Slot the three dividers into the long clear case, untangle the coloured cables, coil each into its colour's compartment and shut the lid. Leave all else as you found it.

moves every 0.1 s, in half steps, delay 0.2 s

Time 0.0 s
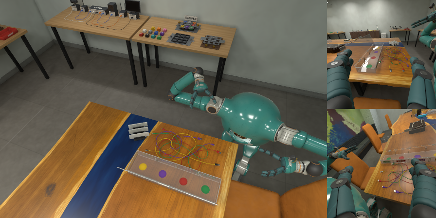C548 R550735469505529404405530504126t500425646i512574647m488574647e505779535 L619753379403507523524510597126t500575645i512426647m488426647e745768387

hold
R500498500 L500496500
R501490501e497488494 L501488501e497506494
R501478501e497478494 L501480501e496506493
R501470501e498470493 L500470500e494496492
R501462501e500464494 L500462500500500500500e494484492
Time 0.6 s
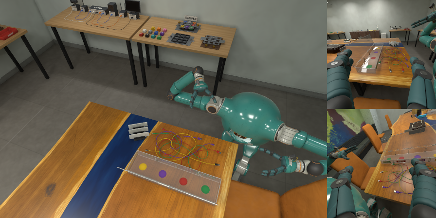C548 R550732469505529404405530504126t500425646i512574647m488574647e505777535 L620750379403507523524511597126t500575645i512426647m488426647e745768386

R500456500499500501500e500458497 L500454500e496476493
R500448500e500450497 L500448500e493474490
R500446500e500446497 L500446500e493472490
R500454500e501454499 L501454501e496470496
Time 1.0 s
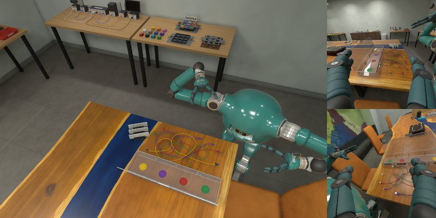C548 R550722470504528404404529504126t500425646i512574647m488574647e505767534 L620740379403507523524511597126t500575645i512426647m488426647e743764384

R500456500e501458499 L501456501499500501500e497468497
R500456500e501458499 L500456500e497466497
R500456500e501458501 L500456500e496466496
R501460501e501462501 L500460500e496470496
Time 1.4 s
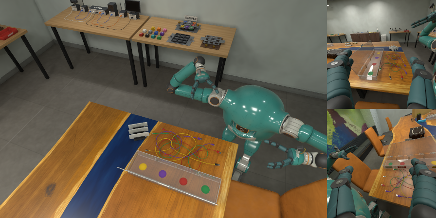C548 R550712470504529404404529504126t500425646i512574647m488574647e505756533 L620729379403506523524511596126t500575645i512426647m488426647e742757383

R501458501e501460501 L500458500e496468496
R500458500e503462500 L500458500e499466499
R500454500e503458500 L501454501e499462499
R501454501e503458500 L501452501e499462499
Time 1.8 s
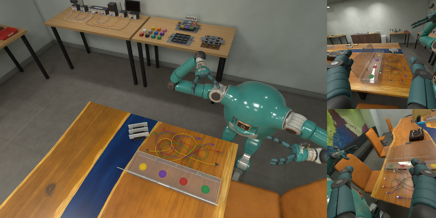C548 R550702470504528404404529504126t500425646i512574647m488574647e505747534 L620720379403506523524511596126t500575645i512426647m488426647e741749382

R501456501499500501500e503460500 L501454499e497462500
R501456501e504460501 L501454499e497462500
R501454501e506458503 L501454501e499460501
R501452501e506458503 L500454503497500500500e499458501
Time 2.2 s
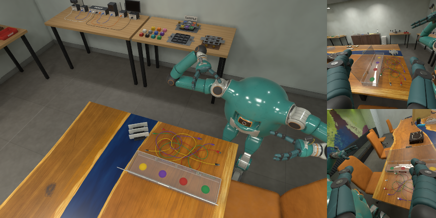C548 R551692470504528404404529504126t500425646i512574647m488574647e506738534 L620709379403506523524511597126t500575645i512426647m488426647e741741382

R500454503e507460504 L500454500e499458501
R500458500e509466503 L501458499e499462504
R500460500e510468504 L500460500e497466506
R499466499e513474504 L499466499501498499500e497468506
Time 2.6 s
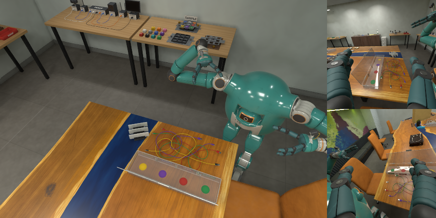C548 R551682471504528404404529504126t500425646i512574647m488574647e508728535 L620699380403506523524513596126t500575645i512426647m488426647e740732382

R497476497501500499500e514484503 L499478496e496476507
R497486494e510492501 L499490496501500499500e492492503
R496496493501500499500e504498499 L496500496503500497500e490506496
R496502496 L497504494
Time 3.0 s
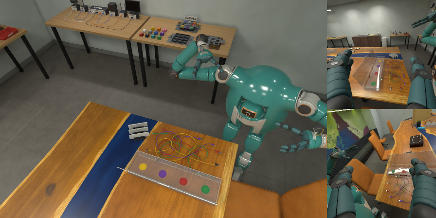C548 R550676470505528404404529504126t500425646i512574647m488574647e510724535 L620694379403507523524512596126t500575645i512426647m488426647e739727383

hold
hold
hold
R501498501
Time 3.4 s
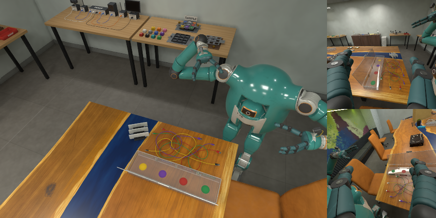C548 R550677469505529404405530504126t500425646i512574647m488574647e510725535 L619695378403508523524510597126t500575645i512426647m488426647e738729383

B500498502
B500493506
B499487512
B499481517
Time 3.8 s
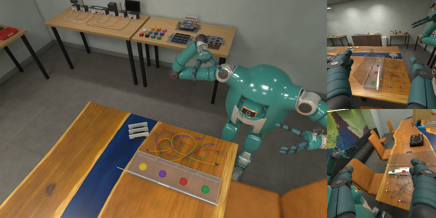C548 R549677469505529404405530504126t500425646i512574647m488574647e509725535 L620695379403507522523510597126t500575645i512426647m488426647e738728384

B499475521
L497498503 B499471525
B499468528
B499466529
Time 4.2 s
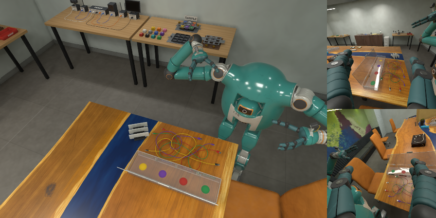C548 R542677470511529405405530498126t500425646i512574647m488574647e498725533 L618695384402507516517510598126t500575645i512426647m488426647e735728397

B499466530
B499467530
B499468529
B499470526
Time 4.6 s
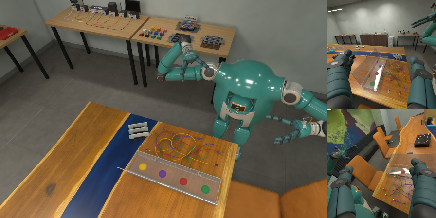C548 R531677470520529406405530489126t500425646i512574647m488574647e482725528 L615694392401507507508510599126t500575645i512426647m488426647e731728415

B499474523
B499479518
B499485513
B499491508
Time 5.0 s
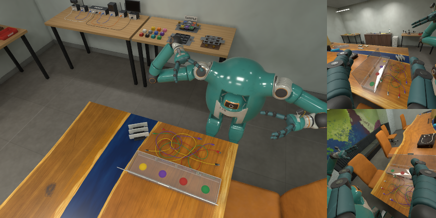C548 R523677470527529408406530482126t500425646i512574647m488574647e470725524 L612694398400508500500510599126t500575645i512426647m488426647e726728429

hold
hold
hold
hold
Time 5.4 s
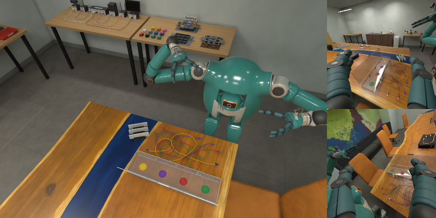C548 R522677469528529408406530481126t500425646i512574647m488574647e467725523 L612694399400507498499510599126t500575645i512426647m488426647e725728432

hold
hold
hold
R493502499t500501500i500499500m500499500 L501500496
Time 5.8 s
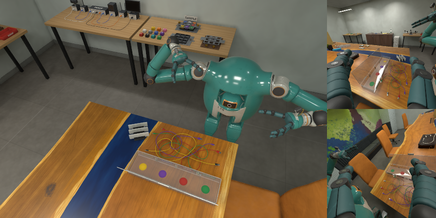C548 R522677469528529408406530481126t500425646i512574647m488574647e468725523 L612694399400508498499510599126t500575645i512426647m488426647e725728432

R451512502503506500500t500509500i500491500m500491500 L505504477501500499500
R405526503507512498500t500512500i500488500m500488500e513556518 L509510456501498496500
R380542500511518497500t500511500i500489500m500489500e519566541 L513514449501496493500
R370554499514524497500t500508499i500490499m500490499e527560576 L515518453501496493500
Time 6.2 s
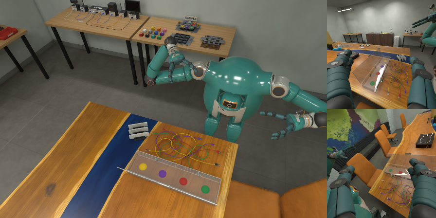C548 R511679469524531408406530485115t500433646i512565647m488565647e469731524 L613696394400509498499510600126t500575645i512426647m488426647e724729430

R368560498514528497500t500506500i500489500m500489500e530546590 L515524467503496491500
R368562495516530498500t500506500i500489500m500489500e528530586 L514526483504494487500
R372566485516530498500t500506500i500488500m500488500e522520558 L514532488505492486500
R384564479516530498500t500507500i500489500m500489500 L515532490504492487500
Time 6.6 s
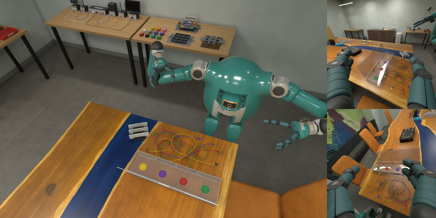C548 R482693469508541409406534507093t500442646i512552647m488552647e475742541 L616701386401516495496508600126t500575645i512426647m488426647e725727430

R403566473517530497500t500508500i500489500m500489500 L515534487503494486500
R429564470517530497500t500509500i500488500m500488500 L514532488503494486500
R444564468516530498500t500509500i500488500m500488500 L513534490505492486500
R451566467516530498500t500509500i500488500m500488500 L513534490505492486500
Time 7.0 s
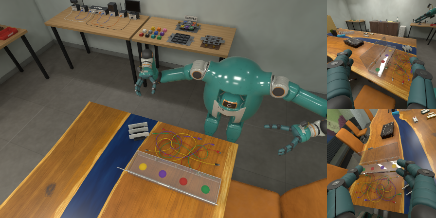C548 R460708464490552415411533531071t500451646i512539647m488539647e478744546 L619708384404526490492506599126t500575645i512426647m488426647e727724433

R458564465516530498500t500508500i500488500m500488500 L514532488504494484500
R463564467514530497500t500511500i500487500m500487500 L514534488504494487500
R468564469514528497500t500512500i500494500m500494500 L513534490504492487500
R474566472517528497500t500512500i500495500m500495500 L514534491504492484500
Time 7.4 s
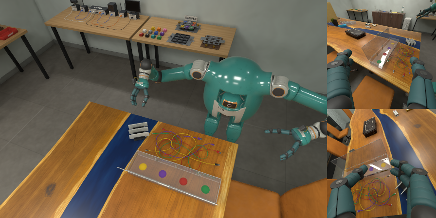C548 R450723457473562426421530553045t500462646i512524647m488524647e478744547 L622716381408537487487503599126t500575645i512426647m488426647e729720435

R480564475517530497500t500513500e493494487 L513532490504494484500
R484564479514528497500t500504499i500495499m500495499e494498483 L513534490504494487500
R490564487514528497500t500515494i500486495m500486495e496500485 L513534490504494487500
R494566494517528497500t500503499i500498499m500498499 L513534490505492486500
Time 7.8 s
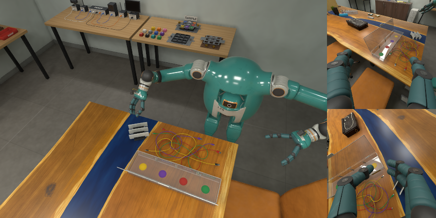C548 R445737452460570441435524572026t500476646i512519647m488519647e476743544 L625724379413547483482502598126t500575645i512426647m488426647e730716436

R497564500517528497500t500513497i500493498m500493498 L514532486504492484500
R499568507515528496500t500497502i500507502m500507502 L515534481503494486500e499470499
R503566514515528496500t500497502 L515532479504494487500
R507566518517528497500e498500493 L515532479505492486500
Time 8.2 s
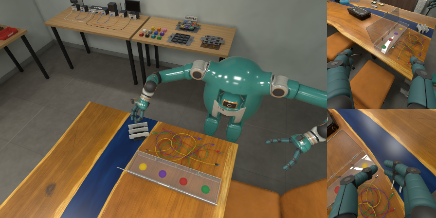C548 R443753452451578460453515587010t500486643i512513645m488513645e476743541 L629732376420557481477501597126t500575645i512426647m488426647e730710436

R512568525517528497500i500503501m500503501e493482502 L515534479505492486500
R512568528515528496500e487468507 L514530480504494487500
R503574523514524497500e487468502 L512528481503494489500
R492576511511520497500e493488490 L510524484501496490500
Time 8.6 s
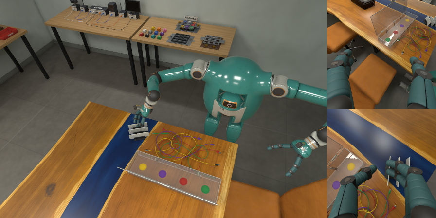C548 R445768458447583481474505596022t500480645i512519646m488519646e474740541 L632739371427565479472500596126t500575645i512426647m488426647e729706435

R487574504506512497500 L508518489503496491500
R492572500501504499500 L506514491503496494500
R496554499 L506508494
R500534500 L503506497500500497500
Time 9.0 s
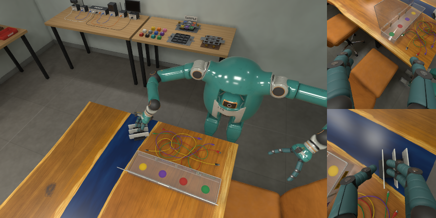C548 R443784460446584491483500599022t500480645i512519647m488519647e474741540 L634744368432570478469500595126t500575645i512426647m488426647e728705433

R500516500
R500506500
hold
hold
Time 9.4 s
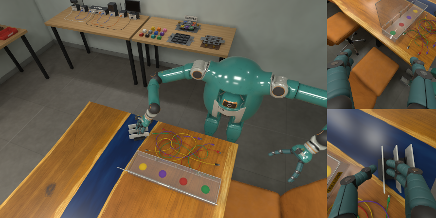C548 R443789460446584491483500599022t500480645i512519647m488519647e475743540 L634744368433571478469500595126t500575645i512426647m488426647e728705432

hold
R499518501500504500500
R497538503500508500500
R499546501500508500500
R499542501500506500500
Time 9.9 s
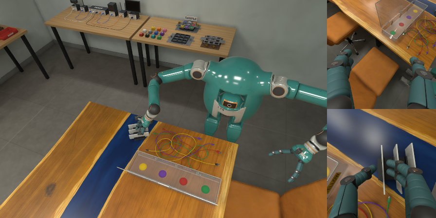C548 R443793460446584492486500599022t500480645i512519647m488519647e476745540 L634745368433571478469500595126t500575645i512426647m488426647e728705432

R499536501
R500530500
R500518500
hold
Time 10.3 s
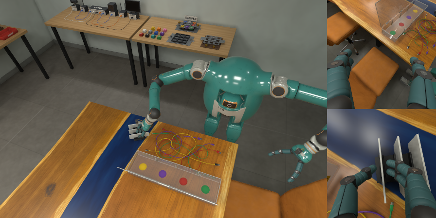C548 R442801460446584494489500599022t500480645i512519647m488519647e478749539 L634744368433571478469500595126t500575645i512426647m488426647e728705432

R500500500
hold
Rt500504500i500496500m500496500
Ri500495500m500495500
Rt500505500i500495500m500495500
Rt500504500i500495500m500495500
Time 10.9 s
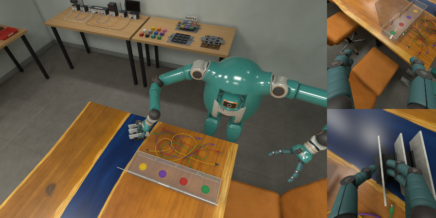C548 R442802461446584494489500599019t500482645i512518647m488517647e478749539 L634744368433571478469500595126t500575645i512426647m488426647e728705432

Rt500504500i500495500m500495500
Rt500504500i500495500m500495500
Rt500504500i500495500m500495500
Rt500504500i500495500m500499500
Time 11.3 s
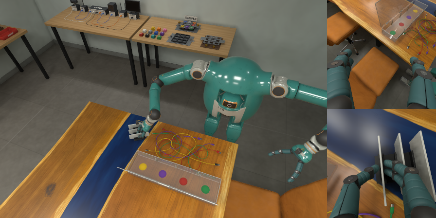C548 R442802461446584494489500599008t500487645i512512647m488512647e478749539 L634744368433571478469500595126t500575645i512426647m488426647e728705432

Rt500504500i500495500
Rt500504498i500496498m500494498
Rt500515492i500488494m500485494
Rt500521488i500483491m500480491
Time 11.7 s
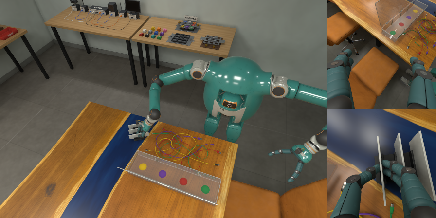C548 R442802461446584494489500599002t500491646i512508647m488511647e478749539 L634744368433571478469500595126t500575645i512426647m488426647e728705432

Rt500521488i500482491m500480490
Rt500519489i500483491m500483492
Rm500484492
Ri500484492
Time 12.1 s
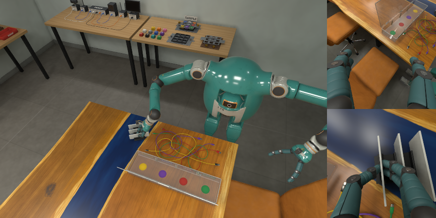C548 R442802461446584494489500599000t500492644i512507646m488508646e478749539 L634744368433571478469500595126t500575645i512426647m488426647e728705432

hold
R500498500
R500490500
R500478500
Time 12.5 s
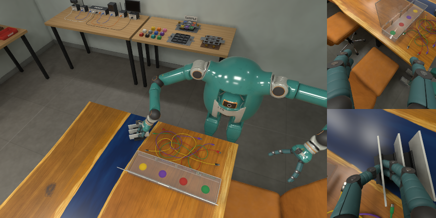C548 R442802460446584494489500599000t500492644i512507646m488508646e478749539 L634744368433571478469500595126t500575645i512426647m488426647e728705432

R500464500
R500456500
R500456500e494486500
R500460500
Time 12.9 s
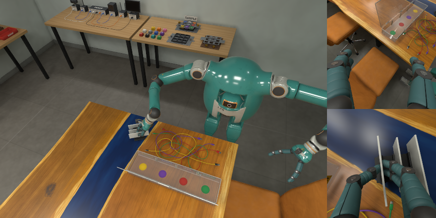C548 R442796460446584494489500599000t500492644i512507646m488508646e476746539 L634744368433571478469500595126t500575645i512426647m488426647e728705432

R500478500
R500494500
hold
hold
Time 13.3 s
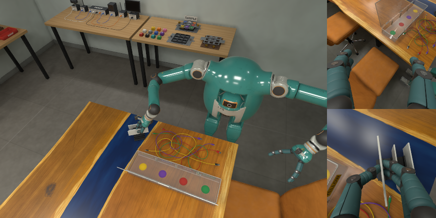C548 R442790461446584494489500599000t500492644i512507646m488508646e476744539 L634745368433571478469500595126t500575645i512426647m488426647e728705432

R501474499
R503448491500498500500
R516446463501482501500
R530460432503466503500
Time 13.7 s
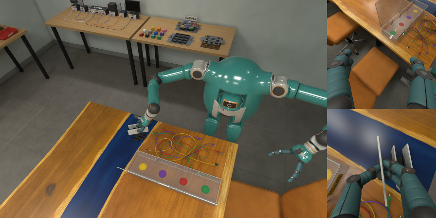C548 R443784460446584493488500599000t500492644i512507646m488508646e474741538 L634744368433571478469500595126t500575645i512426647m488426647e728705432

R538478412504458504500
R541492403504456504500e496512435
R542500399504454504500e500518434
R544500400503452503500e503514433
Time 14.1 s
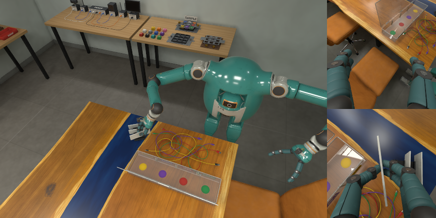C548 R450778442448583480460496592000t500492644i512507646m488508646e472741527 L634745368433571478469500595126t500575645i512426647m488426647e728705432

R542498402503454503500t500519489i500482491m500483492
R542500402503454503500t500519490i500483491m500484492
R542500402503454503500t500519489i500482491m500483492
R541502403503454503500t500522487i500480489m500481490
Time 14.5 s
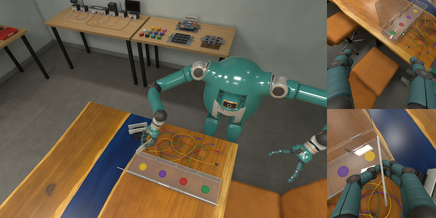C548 R460778419455583466431492572000t500492644i512507646m488508646e473743511 L634744368433571478469500595126t500575645i512426647m488426647e728705432

R537510410503456503500t500525485i500478488m500479489
R531522427503464503500t500526484i500477487m500478488
R521532456501478501500
R508536483
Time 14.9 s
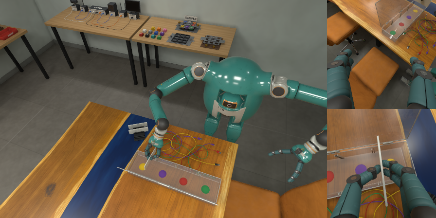C548 R468781399466583456412489546000t500493644i512507646m488508646e476743498 L634744368433571478469500595126t500575645i512426647m488426647e728705432

R501522496t500523485i500479488m500479489
R500508500t500518490i500483491m500484492
hold
hold
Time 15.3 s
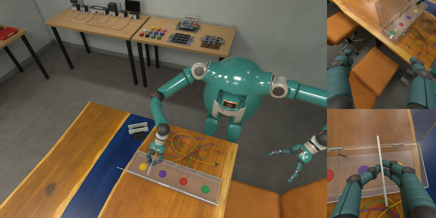C548 R469786397468583455411488543000t500492644i512507646m488508646e478745497 L634744368433571478469500595126t500575645i512426647m488426647e728705432

hold
R499502501499500501500
R494504503496502501500
R492506503494502500500
R492508503494502500500
R492508503494502500500
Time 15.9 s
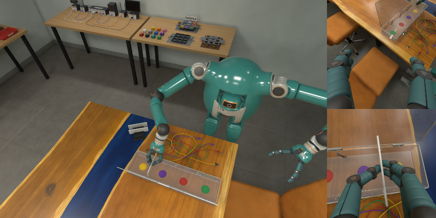C548 R468787397467582453411489544000t500492644i512507646m488508646e477746498 L634745368433571478469500595126t500575645i512426647m488426647e728705432

R496508501493502502500
R500510503
R501510501
R500508500
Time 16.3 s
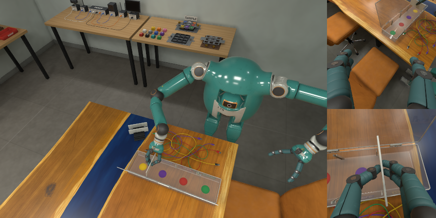C548 R467788398466580450412490546000t500492644i512507646m488508646e477748501 L634744368433571478469500595126t500575645i512426647m488426647e728705432

R500506503
R503504506
R501504504
R500506503
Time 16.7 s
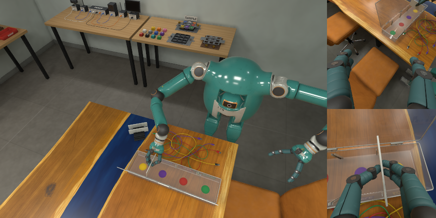C548 R467790398466580450412490546000t500492644i512507646m488508646e478748501 L634745368433571478469500595126t500575645i512426647m488426647e728705432

R499508499504500499500e506506491
R499510496510498496500
R500508494508500497500
R500508497506500497500
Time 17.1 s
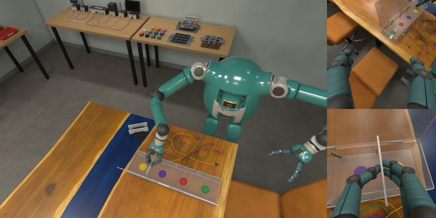C548 R467792398466581452411490545000t500492644i512507646m488508646e478749500 L634744368433571478469500595126t500575645i512426647m488426647e728705432

R500510497
R499512499
R500512500
R500512500
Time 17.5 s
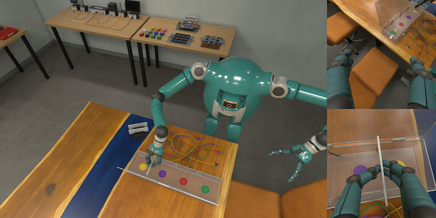C548 R467794398468583455411490545000t500492644i512507646m488508646e479749498 L634744368433571478469500595126t500575645i512426647m488426647e728705432

R499512501
R499512501
R500510500
R500510500
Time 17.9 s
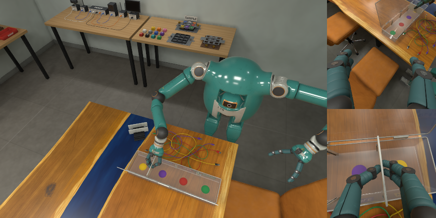C548 R467796398468583455411490545000t500492644i512507646m488508646e479750499 L634744368433571478469500595126t500575645i512426647m488426647e728705432

R500510500
R500512500
R500512500
R500510500
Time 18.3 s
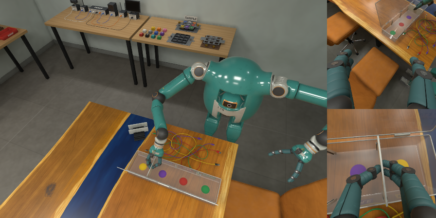C548 R467799398468583455411490545000t500492644i512507646m488508646e480751499 L634744368433571478469500595126t500575645i512426647m488426647e728705432

R500510500
R500512500
R500512500
R500510500
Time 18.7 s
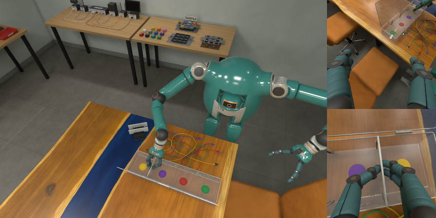C548 R467801398468583455411490545000t500492644i512507646m488508646e481752499 L634744368433571478469500595126t500575645i512426647m488426647e728705432

R500510500
R500512500
Ri500481490m500483492
R500500500t500523487i500478488m500480490
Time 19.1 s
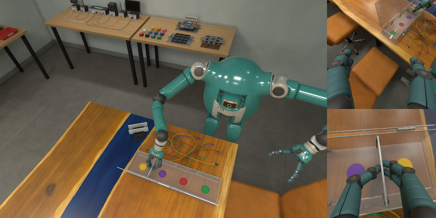C548 R467803398468583455411490545000t500492644i512507646m488508646e481753499 L634744368433571478469500595126t500575645i512426647m488426647e728705432

hold
hold
hold
hold
